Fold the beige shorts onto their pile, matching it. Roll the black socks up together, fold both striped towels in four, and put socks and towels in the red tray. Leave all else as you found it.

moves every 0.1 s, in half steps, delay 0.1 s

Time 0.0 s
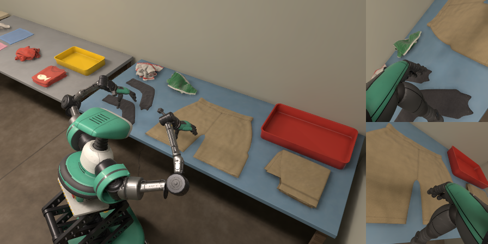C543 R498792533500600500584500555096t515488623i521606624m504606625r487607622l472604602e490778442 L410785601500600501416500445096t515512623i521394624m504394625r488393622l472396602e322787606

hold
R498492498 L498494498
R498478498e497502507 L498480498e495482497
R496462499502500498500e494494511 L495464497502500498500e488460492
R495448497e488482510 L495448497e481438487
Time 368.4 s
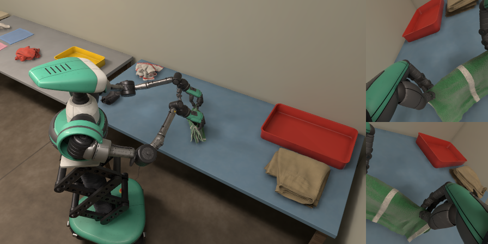C543 R518793556508599511600492503002t518540624i522558627m505557626r487549622l472550609e451764475 L519793600507599489401508507003t517466624i522448626m506447626r487451622l472451609e411772619

R467468500499500496500r500499500 L467468500499500496500
R464472501499500496500 L465472500499500496500
R462474501499500496500 L462472501499502496500
R459476500499500496500 L457476500499502496500e464496527
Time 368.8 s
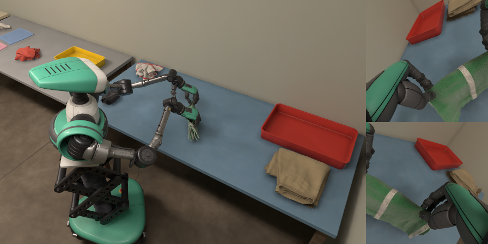C543 R512787556511599511599489503002t518540624i522558627m505557626r487549622l472550609e451765473 L513786600510599489401511507003t518466625i522448626m509447626r487452622l472451609e406772623

R460478502499500496500 L459478500499500496500
R472488501 L474486501
R488494500
L500500500
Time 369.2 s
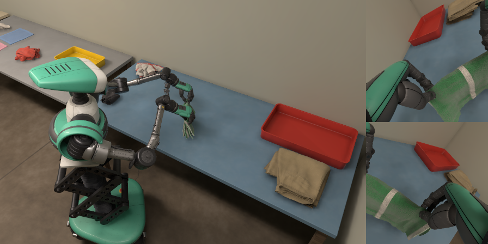C543 R504783556514598511599486503002t518541624i522558627m505557626r487549622l472550609e451765471 L505782600513599489401514507003t518466624i522448626m509447626r487452622l472451609e400772628

Lm496515492
hold
L498498500
hold
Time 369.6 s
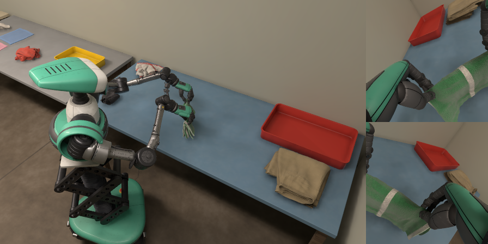C543 R504783556514599511599486503002t518540624i522558627m505557626r487549622l472550609e451765471 L505783600513599489401514507003t517466624i522448626m506446626r487452622l472451609e400772628

hold
hold
hold
hold
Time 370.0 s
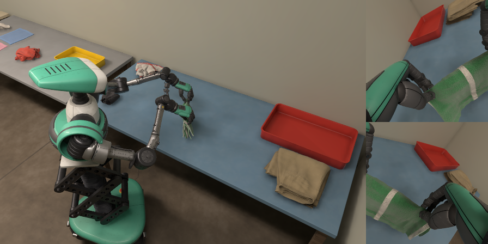C543 R504783556514599511599486503002t518541624i522558627m505557626r487549622l472550609e451765471 L505782600513599489401514507003t517466624i522448626m505446626r487452622l472451609e400772628

hold
hold
hold
hold
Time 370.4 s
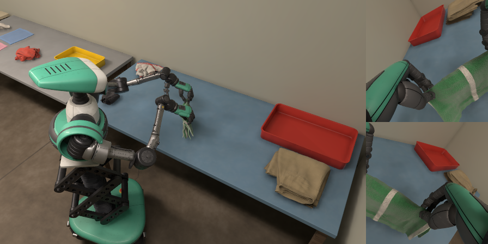C543 R504783556514599511599486503002t518541624i522558627m505557626r487549622l472550609e451765471 L505782600513599489401514507003t517466624i522448626m505446626r487452622l472451609e400772628

hold
hold
hold
hold
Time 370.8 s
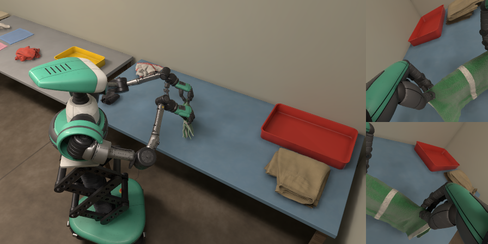C543 R504783556514599511599486503002t518541624i522558627m505557626r487549622l472550609e451765471 L505782600513599489401514507003t517466624i522448626m505446626r487452622l472451609e400772628

hold
hold
hold
hold
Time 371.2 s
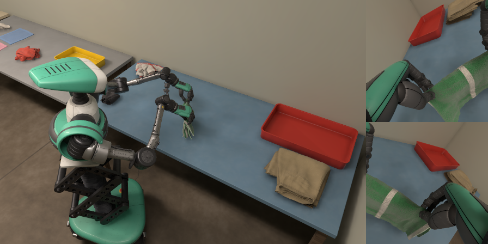C543 R504783556514599511599486503002t518541624i522558627m505557626r487549622l472550609e451765471 L505782600513599489401514507003t517466624i522448626m505446626r487452622l472451609e400772628

hold
hold
hold
hold
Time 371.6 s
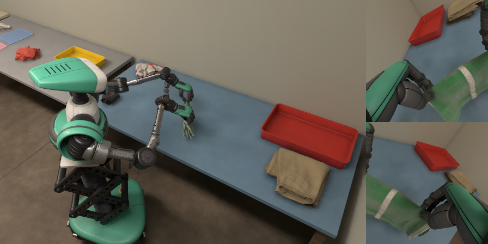C543 R504783556514599511599486503002t518541624i522558627m505557626r487549622l472550609e451765471 L505782600513599489401514507003t517466624i522448626m505446626r487452622l472451609e400772628

hold
hold
hold
hold
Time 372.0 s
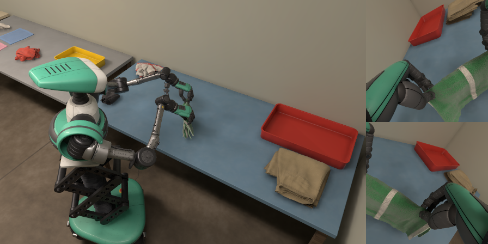C543 R504783556514599511599486503002t518541624i522558627m505557626r487549622l472550609e451765471 L505782600513599489401514507003t517466624i522448626m505446626r487452622l472451609e400772628

hold
hold
hold
hold
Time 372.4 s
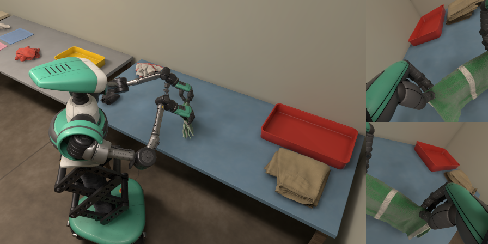C543 R504783556514599511599486503002t518541624i522558627m505557626r487549622l472550609e451765471 L505782600513599489401514507003t517466624i522448626m505446626r487452622l472451609e400772628

hold
hold
hold
hold
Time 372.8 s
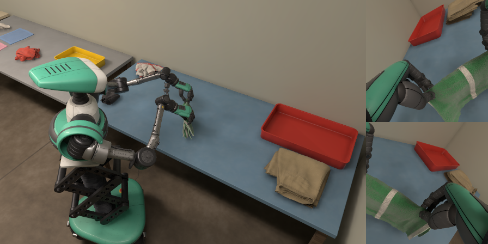C543 R504783556514599511599486503002t518541624i522558627m505557626r487549622l472550609e451765471 L505782600513599489401514507003t517466624i522448626m505446626r487452622l472451609e400772628

R504516499501500506500 L504516499501500506500
R508532500501500514500 L508532500501500514500
R514540499499500516500 L514540499501500516500
R518534501499500514500 L518534499501500514500
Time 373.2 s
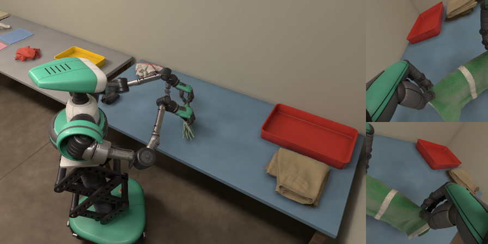C543 R505786556509599511599490503002t518540624i522558627m505557626r487549622l472550609e450766472 L506785600509599489401509507003t517466624i522448626m505447626r487452622l472451609e401772627

R522528500500500510500 L522528498502500510500
R526524499501500508500 L526524499501500508500
R532520498501500506500e505488507 L533520500501500506500
R538518499499500504500 L538520499501500506500
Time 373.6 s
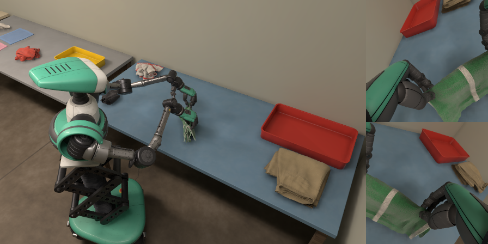C543 R509792556501599511600498503002t518540624i522558627m505557626r487549622l472550609e450766474 L510792600501599490400501507003t517466625i522448626m505447626r487453622l472451609e407771623

R542518498499500504500 L542518498501500504500
R540520498501500504500 L540518498501500504500
R538518499501500504500 L539518501
R536520499 L536520499
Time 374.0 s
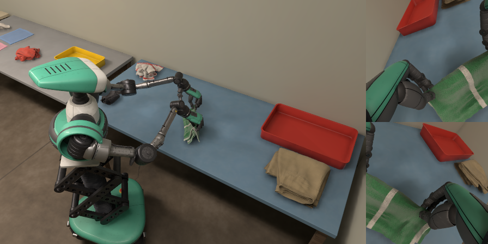C543 R517796556498599510600502503002t518540624i522558627m505557626r487549622l472550609e451764477 L518796600497599490400498507003t517466625i522448626m505447626r487453622l472451609e414770618

R534522498 L535522500
R535522500 L533522500
R535520500 L535520500
R535522500502500498500 L535522500
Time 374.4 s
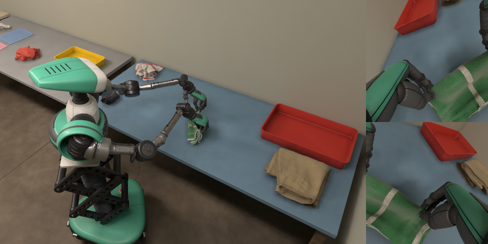C543 R524801556496599510600503503002t518540624i522558627m505557626r487549622l472550609e451762480 L525800600496599490400497507003t517466625i522448626m505447626r487453622l472451609e420768613

R532524498e503484514 L533522500502500498500
R532524498499500496500e507478513 L533522500
R532520498499500494500e507476515 L532522498501500494500
R530522498500500492500e505482517 L531524500500498492500
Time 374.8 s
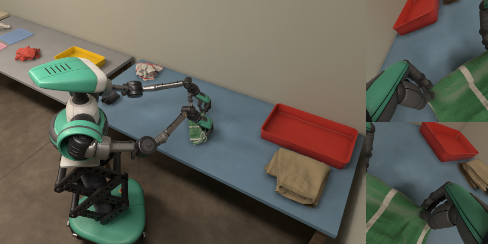C543 R531805556498599510600502504002t518540624i522558627m505557626r487549622l472550609e452758484 L532805599497599490400498508003t517466625i522448626m505447626r487453622l472451609e425766608

R532522498500500492500e499480518 L531522500500500492500
R531524500500500492500e497480525 L531522500500500492500
R530524498500500492500e494482534 L531524500500500492500
R530522498500500492500e491484538 L531522500499500492500
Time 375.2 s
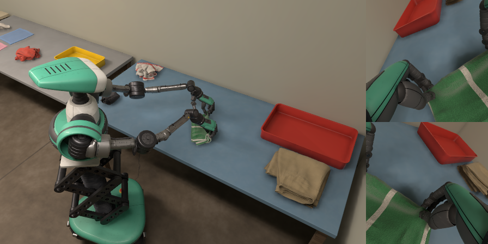C543 R538810556503599510600497504002t519540624i522558627m505557626r487549622l472550609e452754488 L538810599502599490400503508003t517466625i522448626m505447626r487453622l472451609e429764603

R520512498501502494500 L520512500499500494500
hold
hold
R500500500
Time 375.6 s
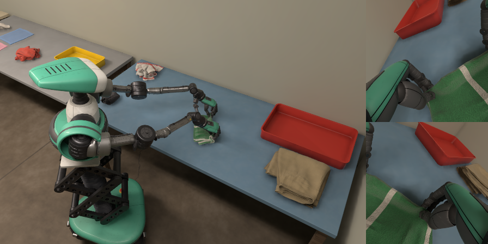C543 R542813555507599511600493503002t519540624i522558627m505557626r487549622l472550609e451752494 L543813599506599489400507507003t517466625i522448626m505447626r487453622l472451609e433761599

hold
R500500500
hold
Rt502533482i498475489m500490494r500503500l499503501 L500500500500500498500t504462481i497522489m500510494r500496501l499497501
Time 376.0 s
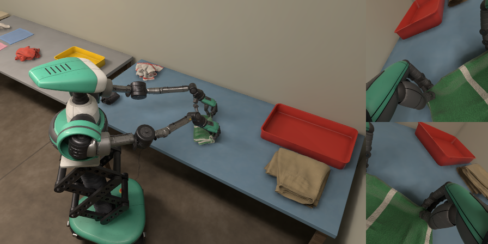C543 R542813556507599511600493503002t519540624i522558627m505557626r487549622l472550609e450752494 L543813599506599489400507507003t517466625i522448626m505447626r487453622l472451609e432761599

R500498498500500498500t499509495i499495497m500503498r500512501l498513502 Lt500485494i499502498m499496498r500488501l498486502
R502498500499500496500t497485501i500512499m500513499r499521500l499520501 L502500500499500496500t499509499i499483500m499484499r499478502l499479501
R504498499499500496500t497478501i500518499m500515499r500521500l501520499 L504498501t499516500i499479499m500481499r500479499l501479499
R504498499501500496500t496476501i500516498m500514499r501513499l501511499 L504498501501500496500t499520501i499480498m500483500l502488499
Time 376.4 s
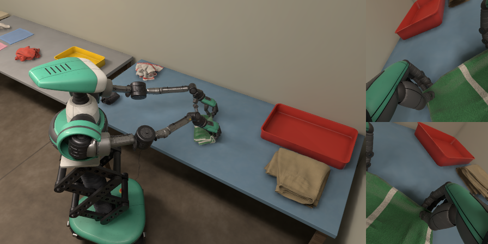C543 R542813555508599511600492503009t518539623i521561626m504563625r487560622l470562611e451752493 L543813599507599489401508507009t516464623i521442627m504440625r487440623l470438611e432762600

R504496499t499488500i500507499m500506500r501507499l501508499 L506496499t499511501i500491499m500492500r501493499l502492499
R506498499501500496500t500497500i500500499 L504496499499500496500t500503500i500498500m500499500l501496499
R506496501t500501500i500498500 L506494499499500496500t500499500i500502500
R508496500499500496500 L506496501499500496500r500499500
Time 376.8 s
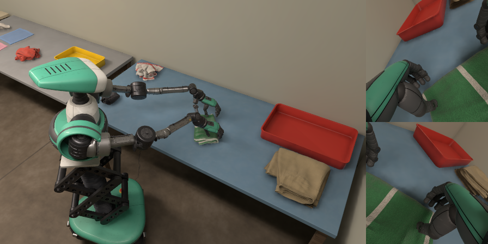C543 R543813555510599511599489503043t515518624i521576625m504575625r487574621l472576609e451753493 L544813599510599489401511507043t515482624i521424625m504424625r487426622l473424610e432762599

R508494500499500496500t500501500 L508496500499500496500
R508494500499500494500 L510494500499500496500
R510492498501500494500 L510492500501500494500
R510486500500500492500 L512486498500500492500
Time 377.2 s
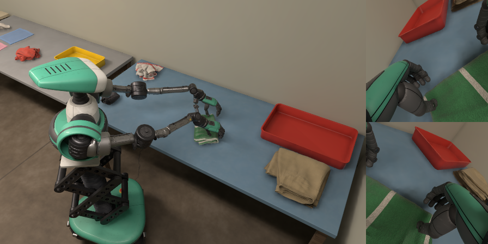C543 R545812555513599511599486503041t515519624i521574625m504575625r487575621l472577609e450752495 L546812600512599488401513507041t515481624i521426625m504426625r487425622l473423609e433761599

R512480500500500492500 L512482500500500490500
R510474500500500490500e511490484 L512472500498500490500
R508470499500500490500 L508468499498500490500
R500462498500500492500 L500460498499500492500
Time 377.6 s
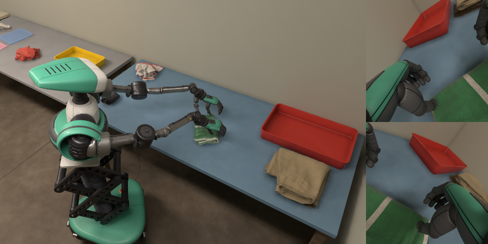C543 R548808555519598511598481503041t515519624i521574625m504575625r487575621l472577609e451751493 L549808599518598488402519507040t515481624i521426625m504426625r487425622l473423609e433761599

R492452500 L490452500
R482442499502500498500 L480444500499500496500
R474438501500498498500 L473440499
R465442498 L465444500
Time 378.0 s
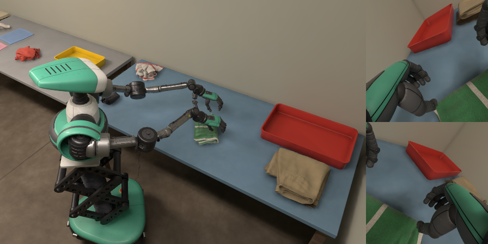C543 R547799555523597511597476503041t515519624i521574625m504575625r487575621l472577609e455749485 L547799599522597488403523507040t515481624i521426625m504426625r487425622l473423609e429764604

R461448499 L462448501
R450454495498500500500e511484453 L450454505500502500500
R438456493e511484449 L436456508e452514550
R423460490498498500500e508488446 L423460513502502500500
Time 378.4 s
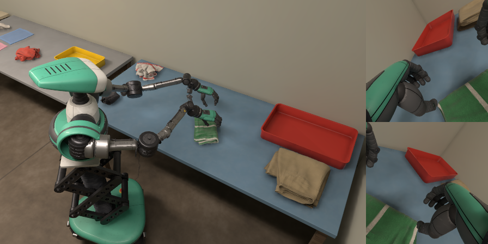C543 R539789555524596511597476504041t515519624i521574625m504575625r487575621l472577609e458746476 L540789600524597488403524507040t515481624i521426625m504426625r487425622l473423609e423767611

R414462488e504496448 L415462514
R433472490e500506465 L435474512500502502500
R466488494 L467486506
R494498499498500502500 L494498501
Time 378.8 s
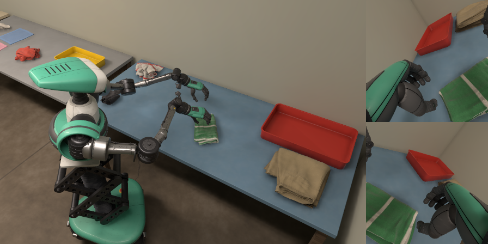C543 R524781553525596510597475505041t515519624i521574625m504575625r487575621l472577609e458745466 L525781603524597490404525508040t515481624i521426625m504426625r487425622l473423609e411770621

hold
hold
hold
hold
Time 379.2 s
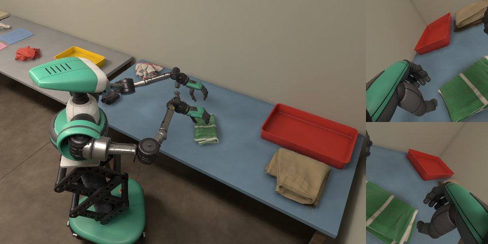C543 R523781552524597510597476505041t515519624i521574625m504575625r487575621l472577609e458746466 L524781603523597489403524509040t515481624i521426625m504426625r487425622l473423609e411770622

L498498500
L500498500
hold
L500498500
R498498500
hold
B500500501
B499501507
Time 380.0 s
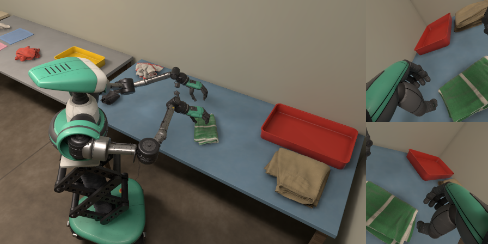C543 R523781553524597510597476505041t515519624i521574625m504575625r487575621l472577609e458746466 L524781603523597489403524509040t515481624i521426625m504426625r487425622l473423609e411769622

B497503518
B494506530
B491509541
B489511552
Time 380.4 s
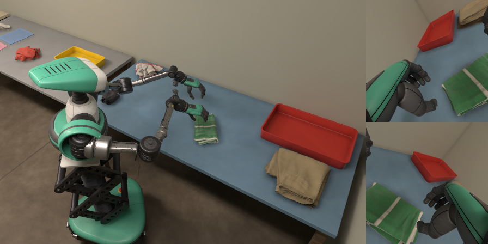C543 R520781560523597511597476509041t515519624i521574625m504575625r487575621l472577609e459746470 L519781610523597491403524505040t515481624i521426625m504426625r487425622l473423609e405769624

R496498503 B488512562
B486513570
B485515575
B484516580
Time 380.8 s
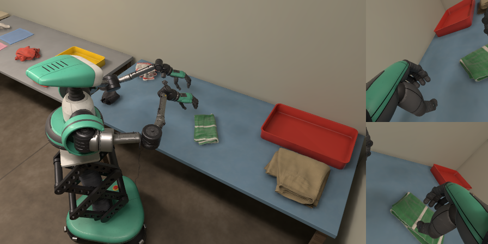C543 R506781589521597515594476525041t515519624i521574625m504575625r487575621l472577609e460746490 L496781638525597494404524489040t515481624i521426625m504426625r487425622l473423609e382769633

B483516584
B482516586
B482516586
B483516583
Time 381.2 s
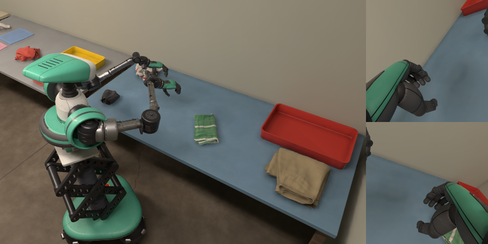C543 R478781624517597519586476545041t515519624i521574625m504575625r487575621l472577609e456746517 L457781670525597500409524467040t515481624i521426625m504426625r487425622l473423609e347769638

B484515580
B485515574
B487513568
B488512559
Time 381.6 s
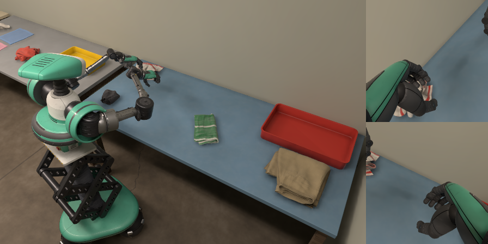C543 R444781651513597522573476563041t515519624i521574625m504575625r487575621l472577609e446746542 L413781691525597506418524447040t515481624i521426625m504426625r487425622l473423609e313769636

B490509549
B492508538
B495505527
B498503515
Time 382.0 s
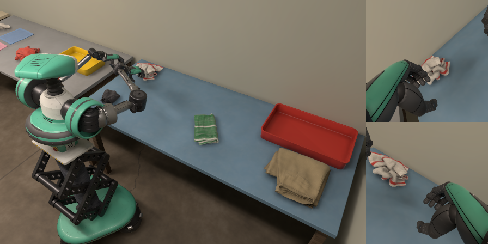C543 R419781663510597524564476573041t515519624i521574625m504575625r487575621l472577609e437746557 L383781699524597509427524436040t515481624i521426625m504426625r487425622l473423609e292769630

B502503506
B509507504
B518514508
B526520512
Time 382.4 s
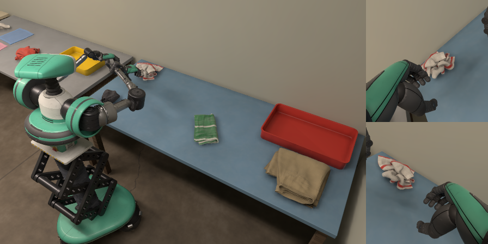C543 R414781667509597524561476575041t515519624i521574625m504575625r487575621l472577609e435746561 L377780701523597510429524434040t515481624i521426625m504426625r487425622l473423609e288769630

B530524514
B529523514
B523518511
B514510507
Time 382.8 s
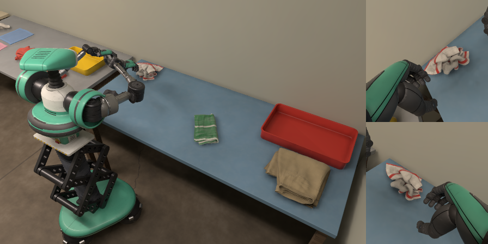C543 R407782685508597524559476577041t515519624i521574625m504575625r487575621l472577609e433746579 L370782718523597510431524431040t515481624i521426625m504426625r487425622l473423609e283769642

hold
hold
hold
hold
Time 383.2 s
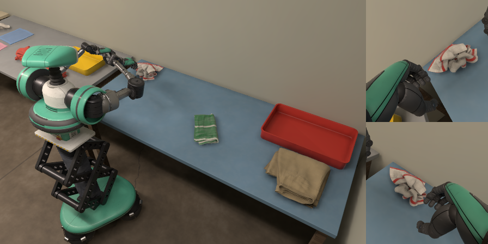C543 R406781689507597524558476578041t515519624i521574625m504575625r487575621l472577609e432746584 L367781722523597511432524431040t515481624i521426625m504426625r487425622l473423609e281769646

hold
hold
hold
hold
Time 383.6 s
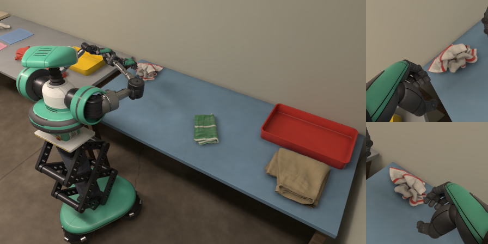C543 R405781689507597524558476578041t515519624i521574625m504575625r487575621l472577609e432746584 L367781722523597511432524431040t515481624i521426625m504426625r487425622l473423609e281769646

hold
hold
R522490498502494500500t500502500i500499500m500498500r500498500l501498500 L520490496502498498500t500498500i500501500m500502500r500502500l500503500
R546478495504490497500t500504500m500499500l501497500 L539478491504498497500t500496500m500501500
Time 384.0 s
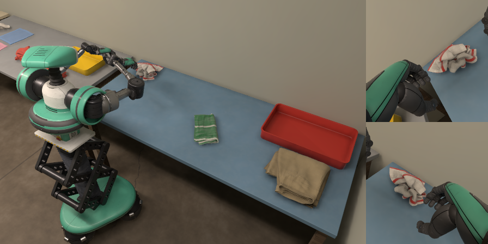C543 R405781689507597525558476578041t515519624i521574625m504575625r487575621l472577609e432746584 L367781722523597511432524431040t515481624i521426625m504426625r487425622l473423609e281769646

R564472492506488497500t501513498i500494500m500497500r500498500l500498500 L552470486505496495500t501488498i500505499m500503499r500502500
R562472492507486497500t500501500i500500501m499500500 L550472486505496495500t500499500i501500500m500501500
R560474493507486497500t501508498i500495499m500496499 L551472488505496495500t500493499i500504500m500503500
R558472495506486497500t499495501i500501500m500499500 L549472491505498495500t499505501i500499501m500500501
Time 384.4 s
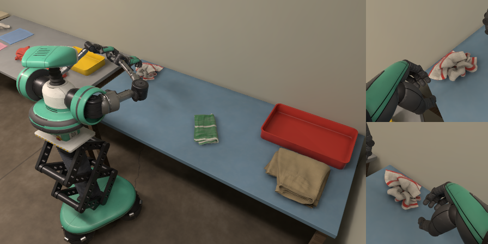C543 R416777688507596528551472581030t516527623i521571625m504572625r487573621l472575609e439745578 L376776720525596514435528430030t516473623i521429625m504428625r488427622l473426609e287769647

R558472495506486497500e532484465 L549474489505496495500
R560472495506486497500m500501501 L549474489505496495500m500499500
R560472493506486497500 L550472486505496495500
R560474493506486497500t500499500 L551470488507498495500
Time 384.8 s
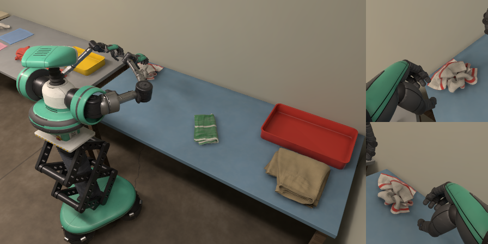C543 R427771687506594533542467585034t515523624i521571625m504571625r487573621l472575609e446742571 L386771718528594518437532429034t515478624i521428625m504428626r488427622l473426609e294768648

R560474493506486499500 L549472489507496495500
R556474494506488499500 L545476489
R536482497504492499500 L529484492504498497500
R514492499
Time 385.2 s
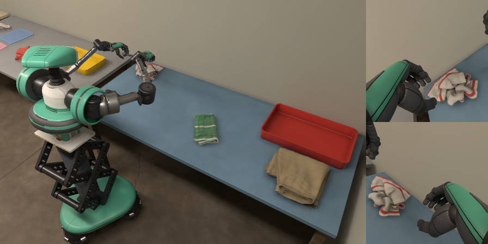C543 R439766686505593537533464587035t515522624i521572625m504572625r487573621l472575609e450741565 L396766716530593522440537429035t515478624i521428625m504428625r488427622l473426609e301767648

hold
hold
hold
hold
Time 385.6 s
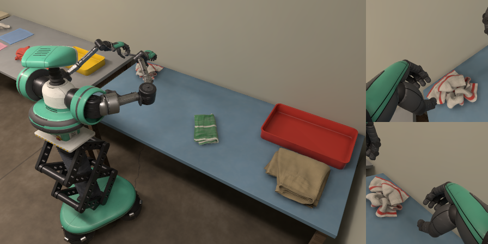C543 R441765686504592538532463587035t515522624i521572625m504572625r487573621l472575609e450740564 L397765716531592523440538429035t515478624i521428625m504428625r488427622l473426609e302767648

hold
R500502500 L500500500
hold
hold
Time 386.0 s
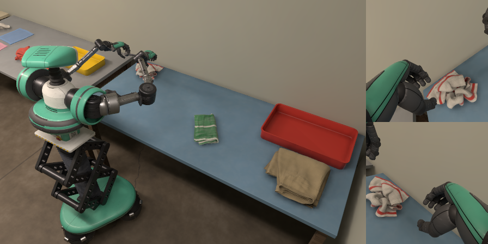C543 R441765686504592538532463587035t515522624i521572625m504572625r487573621l472575609e450741564 L397765716531592523440538429035t515478624i521428625m504428625r488427622l473426609e302767648

hold
R500500500 L502500500
R500512500e498528502 L502512500498500500500e506514501
R500530500e495568507 L500530500e510538500
R500552500498500500500e494602509 L500552502e512562500
